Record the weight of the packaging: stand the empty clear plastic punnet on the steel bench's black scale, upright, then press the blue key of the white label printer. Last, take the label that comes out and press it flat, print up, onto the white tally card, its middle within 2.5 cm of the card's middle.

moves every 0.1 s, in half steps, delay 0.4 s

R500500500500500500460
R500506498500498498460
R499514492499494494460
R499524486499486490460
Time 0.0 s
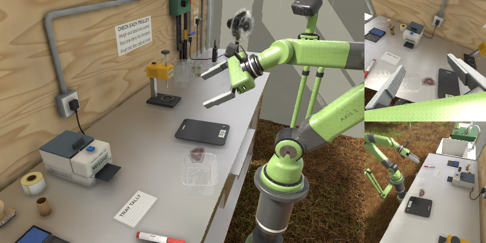C530 R517582436420555525500458591104

R498532480499480488460
R498536478499478486468
R498536476497476488500
R498536476497474488500
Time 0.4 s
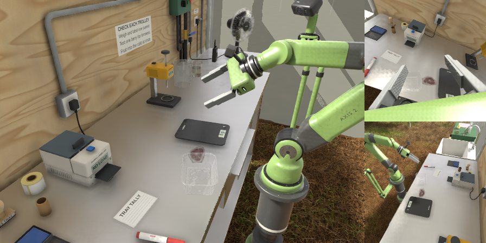C530 R517584435421557522495458591084

R498536476497472490500
R498538478497472490500
R500538480495470492500
R502540480495468492500
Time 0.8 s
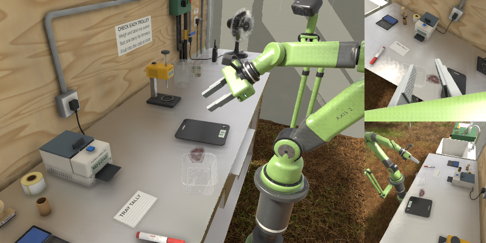C530 R517591431424565508477461589045

R502542482495468492500
R504544482493466493500
R506544481491464495500
R508546481490462497500
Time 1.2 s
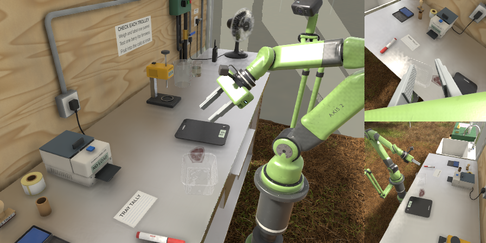C530 R516600426429570490456466583045

R510546481490460499500
R514550481490458499500
R516554480490454499500
R516558480488452501500
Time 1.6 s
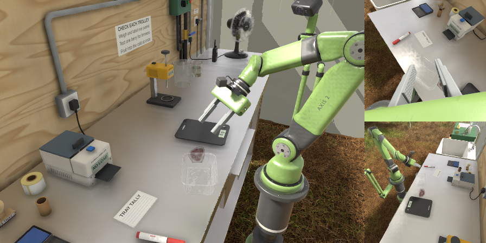C530 R517609422437571469434473570045

R518560482488450501500
R523558484488450503500
R525558484486452503500
R521550486488458503500
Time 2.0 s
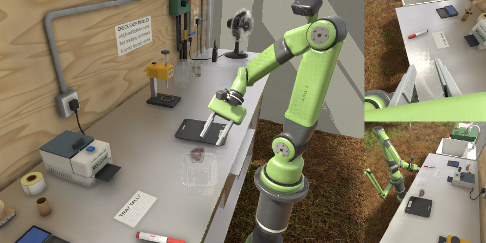C530 R520620418451568445415478548045

R515536491490470503500
R510520495494482503500
R504508498
R502502500
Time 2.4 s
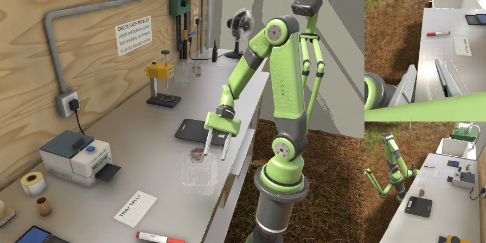C530 R524631414471561427404480521045

hold
hold
R502512496
R503532488502496500500
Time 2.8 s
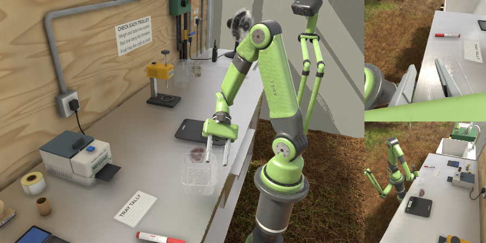C530 R527636413482557420403478507045

R500548480
R500552478
R500550482
R501542486
R501528490
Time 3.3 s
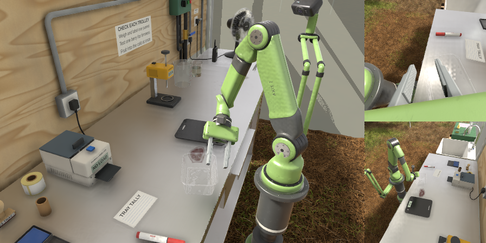C530 R527638412482557420403478507045

hold
R500502500
R500500500500498500500
hold
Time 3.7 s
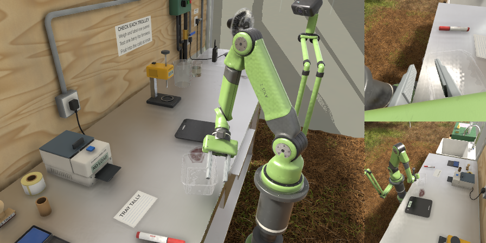C530 R527650408483558420402478505045

R500500500500500500462
hold
hold
hold
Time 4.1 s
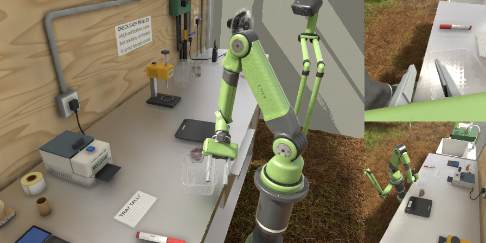C530 R527652407483558420402478505045

hold
hold
hold
R500500500500500500497
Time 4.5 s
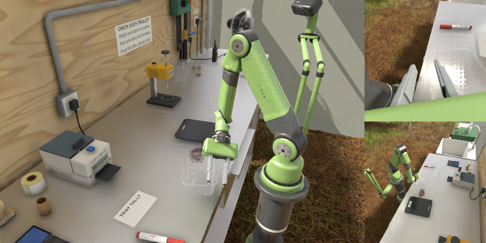C530 R527652407483558420402478505036

hold
hold
hold
R498488500
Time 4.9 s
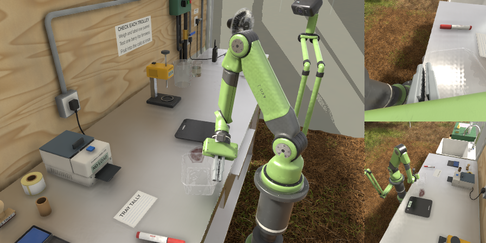C530 R527652407483558420402478505006

R498470502
R493452517500508500500
R487440539500518500500
R478450568500530500500
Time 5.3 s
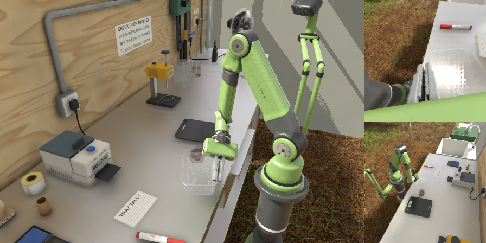C530 R527651407483558420402478505005

R472476593500540500500
R470496609498548500500
R470502617498550500500
R470502619500550500500
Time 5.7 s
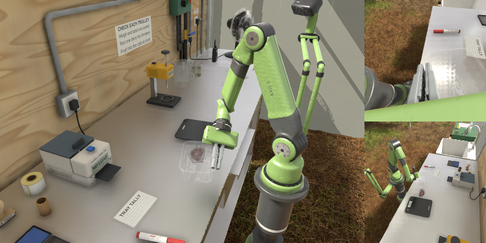C530 R525641413476558422403478513005

R470500619502550500500
R471500621502550500500
R473500625502550500500
R477502621500548500500
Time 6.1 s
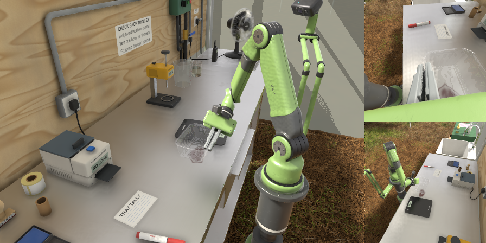C530 R519639437451557434414479546005

R480504616500544502500
R484504596502536500500
R488502569502526500500
R493502539500516500500
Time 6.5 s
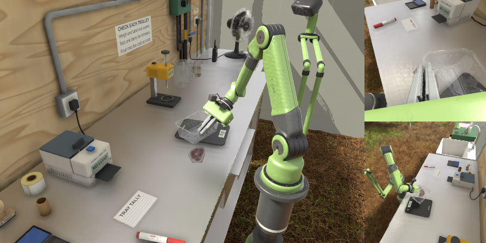C530 R514639459433558453432478570005

hold
hold
R500500500
hold
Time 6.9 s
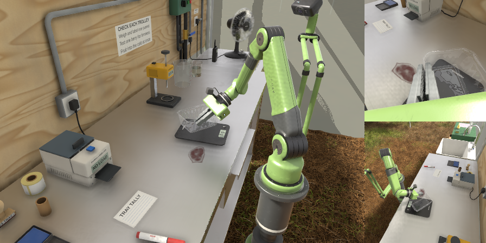C530 R511639480423558472453478586005

R500510500
R498528498
R498536498500502502500
R500532500
R502520500
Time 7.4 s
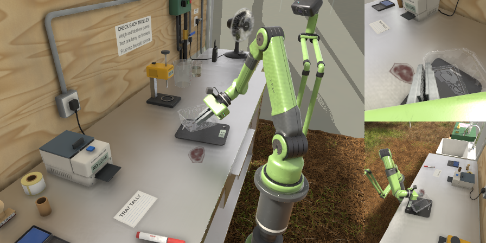C530 R511640482422558475456478587005

R500508500
R500502500
hold
R500500500500500500524
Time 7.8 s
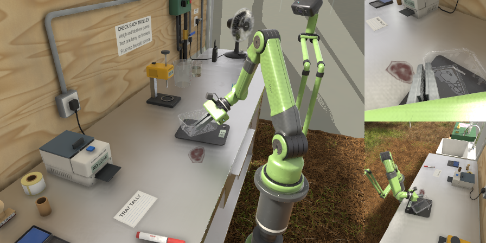C530 R511645481422557475456478587005

hold
hold
hold
hold
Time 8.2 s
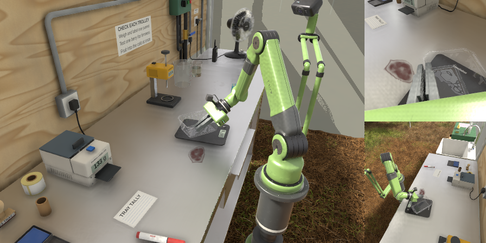C530 R511647481422557476457478587005

hold
hold
R506488501
R516468503
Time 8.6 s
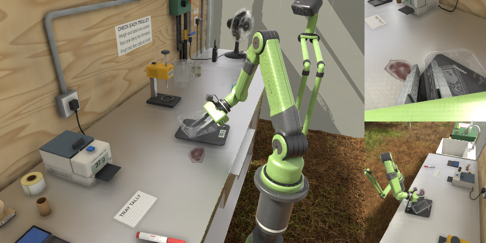C530 R511647481422557476457478587030

R504450498506498497500
R476440484514496497500
R441448469520494496500
R412468456526492496500
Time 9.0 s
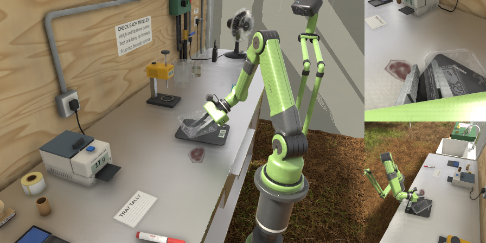C530 R511646481422557475457478587030

R395482449530492497500
R389486448532492497500
R389488450534494497500
R385488450534494499500
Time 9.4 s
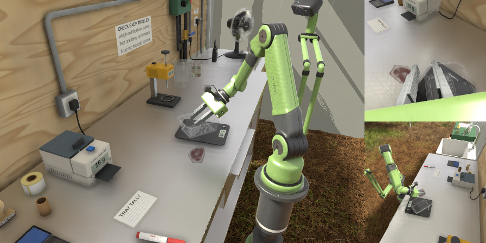C530 R507635479424561479454471584030

R389486450532496499500
R389488448532496499500
R389486446534496501500
R391486444534498501500
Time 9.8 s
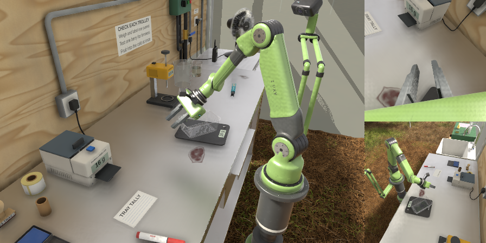C530 R483632468427567490448454572030

R391486444536498501500
R387484444536498501500
R383484446538498503500
R379482445539500505500
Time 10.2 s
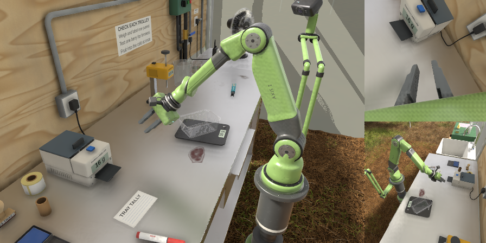C530 R459629457427569504445439557030

R395484451535500505500
R422490463527500506500
R454494478514500505500
R481498492
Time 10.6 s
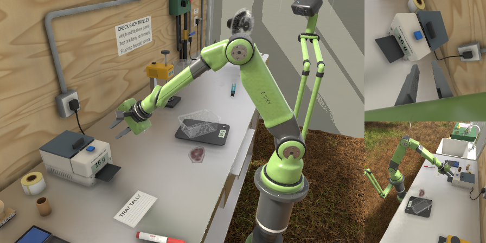C530 R439626446427566519445427541030

hold
hold
hold
hold
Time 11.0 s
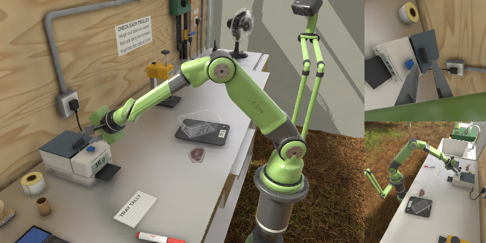C530 R419624437425558533447419524030

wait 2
R496514502
R492524503502500500500
R492528503
R494524501
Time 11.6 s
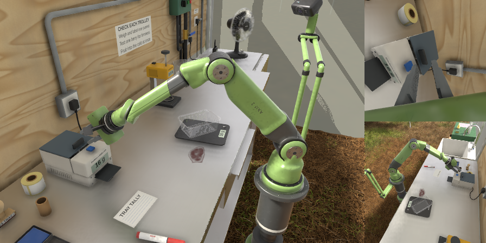C530 R418623437425557533448418523030

R498522502
R500516502
R500512502
hold
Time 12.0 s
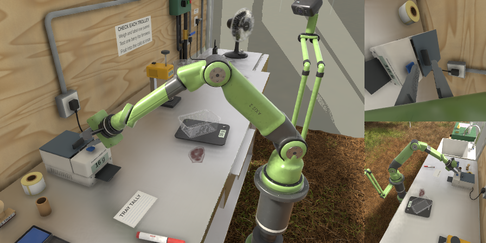C530 R417627437425557534448418523030

hold
R500492502500500498481
R506476499
R525468490502502500500
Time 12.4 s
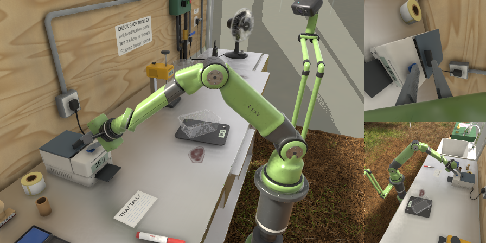C530 R417630437425557533448418522029

R544472478504504502500
R552492475506506503500
R548512480507506505500
R541530482507504505500
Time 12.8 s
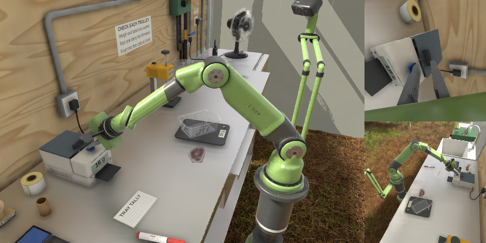C530 R417628437425557533447418523020

R535540485505504508500
R533546485505504508500
R535548485505502510500
R537548485505500512500
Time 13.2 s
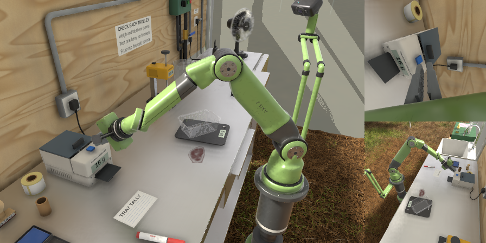C530 R427626432425554538450416521010

R535550487503496514500
R531558489503494516500
R525568492501494516500
R518564494499494514500
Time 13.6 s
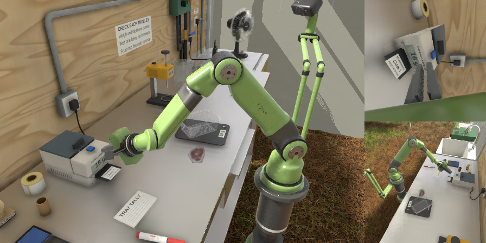C530 R434635429423548542456412518010

R510550497499494510500
R504528500
hold
R500500500
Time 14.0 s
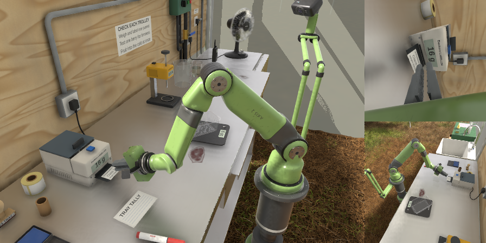C530 R441647426417538540465407514010

hold
hold
hold
R490504505
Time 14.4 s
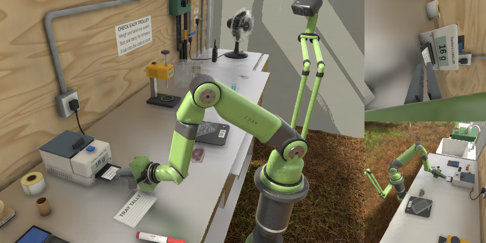C530 R442654426414534538469406513010

R481506508
R481506508
R484502505
R492500503
hold
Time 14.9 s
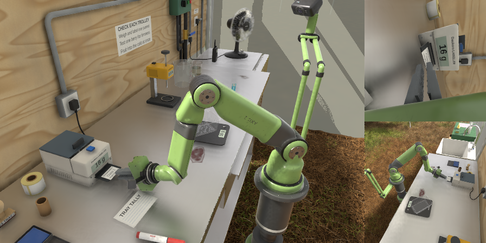C530 R441655427414534538469406514010

hold
hold
hold
hold
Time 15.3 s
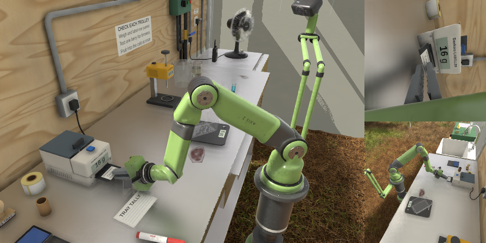C530 R439655428414534538469406513010

R500498498
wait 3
R498496500
R496490502
R496482502
R492476503
R485486507
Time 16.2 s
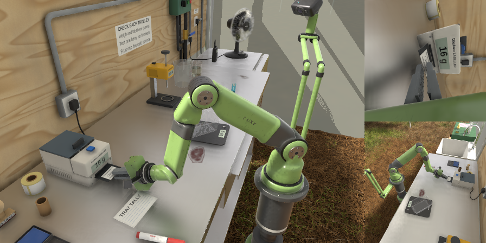C530 R439655427414534538469406513010

R479498510
R485502507
hold
hold
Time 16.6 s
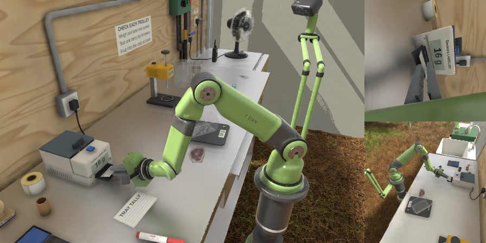C530 R437651428414534538469406513010

hold
R500500500500500500491
hold
hold
hold
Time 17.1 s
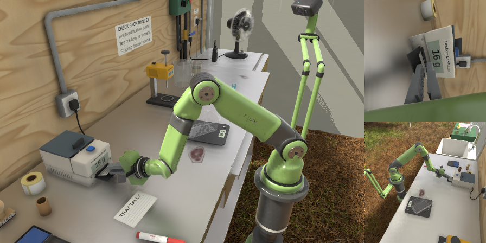C530 R434651429414534538468406513010

R506490495
R515474491
R532466471500498496500
R553472443497492492500
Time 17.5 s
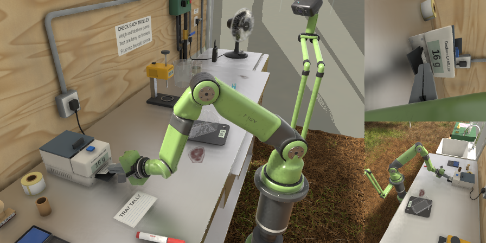C530 R434651429414534538468406513000

R567488422497488488500
R572508411495486484500
R574524407494486480500
R574532407494484480500
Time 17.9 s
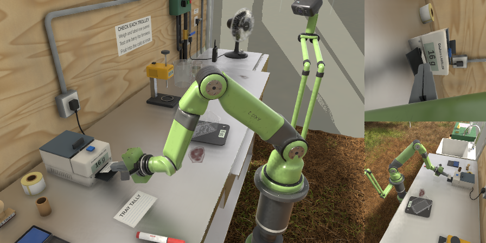C530 R438647426414535537468406513000

R563530420495486484500
R547526442495490486500
R527518465
R511508487498498496500
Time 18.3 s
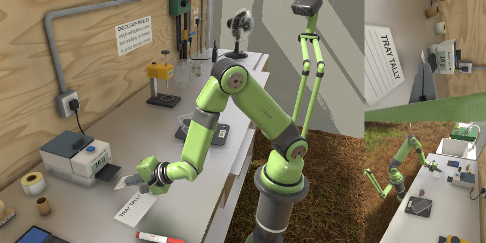C530 R453647408415546528456411513000

hold
R500500500
hold
R500506500
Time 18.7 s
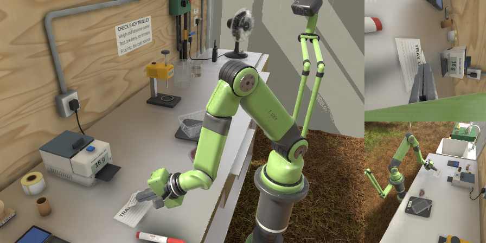C530 R463653395418554520447416512000

R500520500
R500526500
R500522500500498500500
R500514500
hold
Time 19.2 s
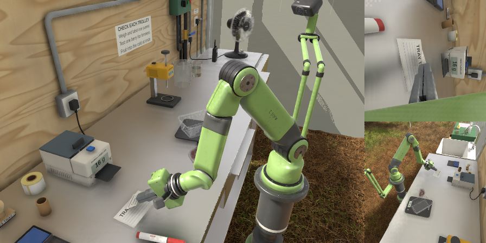C530 R463653395418555519447416513000

hold
hold
R500500500500500500510
R500500500500500500506
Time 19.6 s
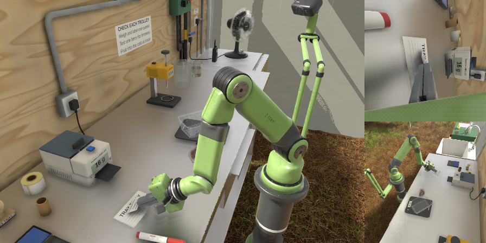C530 R463658395418554519447416512000

hold
hold
R506502499
R516504497
R522504496
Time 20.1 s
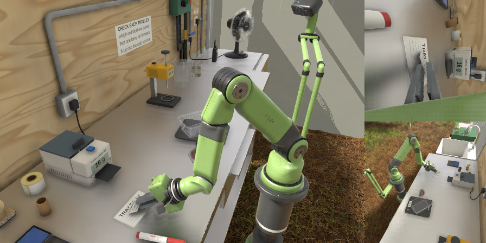C530 R463658395418554519447416512014

R522500496
R512496499
R496492500
R476490504
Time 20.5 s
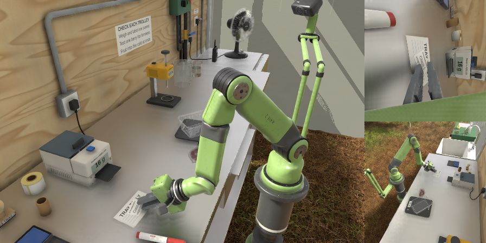C530 R466658394418554518447416512012

R459494510
R457500510
R470510507
R484518503
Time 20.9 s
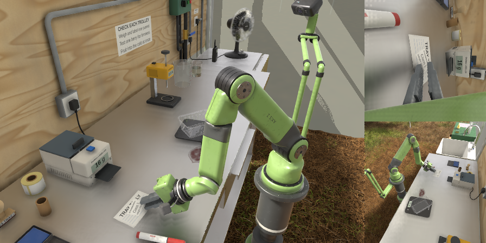C530 R467657394418555519447416512012

R494524501
R498520500
R502512500
hold
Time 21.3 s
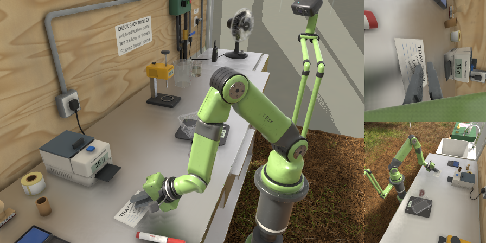C530 R459658396418555519447416512012

hold
hold
hold
R502504500
R502490500
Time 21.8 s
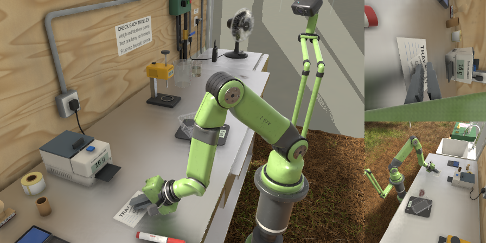C530 R459660396418554519448416512010

R502476500
R500462500
R500466500
R500482500
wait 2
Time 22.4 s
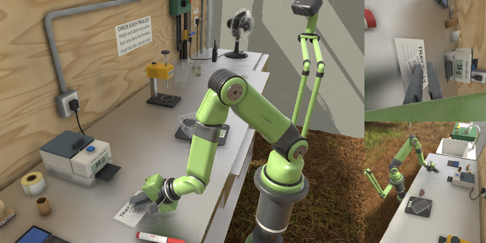C530 R459658396418554519447416512012

R500484500500500500540
R502468500500500500540
R510450497500500500540
R520438496500500500540
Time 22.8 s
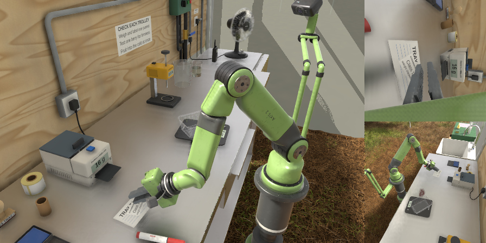C530 R459653396418555519447416512012

R530432493500500500540
R534438493500500500540
R530452493500500500540
R520468496500500500538
